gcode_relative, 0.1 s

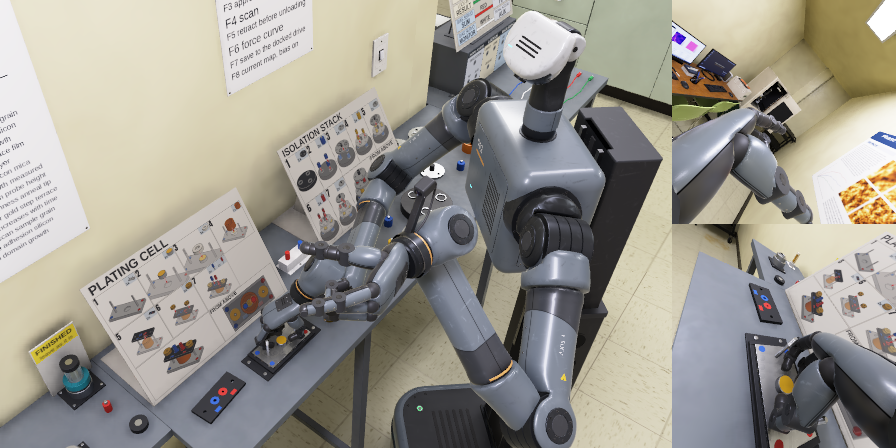R 559 57 14, 0 1 -100, 99 15 0, 18, tips 17 23 108, 26 71 109, 6 44 75, -13 40 67. L 495 416 598, 100 -3 2, -3 -100 -1, 71, tips 17 13 122, 29 -105 124, 6 -44 75, -13 -40 67. Base. Camera 505 948 1167, -6 -74 -67, -100 8 0

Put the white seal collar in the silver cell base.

T1 G91 G1 X0.1 Y0.1 Z4.0 A0.0 B0.0 C0.0 S17.8
T2 G91 G1 X1.3 Y-4.2 Z-0.8 A0.0 B0.5 C-1.2 S61.4
T2 M100 (thumb) 0.0 -4.8 0.9
T2 M100 (index) -0.5 7.5 1.0
